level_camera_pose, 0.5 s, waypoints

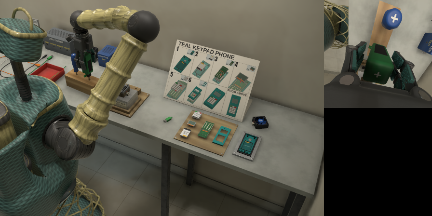R -366 1015 1518, 1 100 0, 52 -1 86, 67. Base. Camera 1192, 1 65 76, 100 -1 0
R409754629501600500552499586067 B500500500

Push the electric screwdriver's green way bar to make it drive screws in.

R409746630500600500552499586067
